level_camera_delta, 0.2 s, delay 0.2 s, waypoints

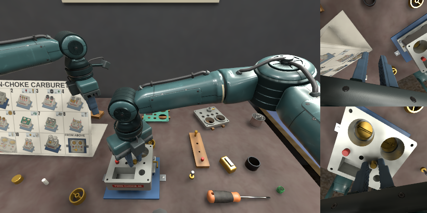R -78 396 255, -1 100 0, 77 1 64, 19. L -230 307 394, 0 100 0, 64 0 -77, 22. Base. Head 0 37. Camera 519, 0 60 80, 100 0 0

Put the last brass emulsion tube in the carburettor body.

R524461519501499501500 L500499500 B500500500
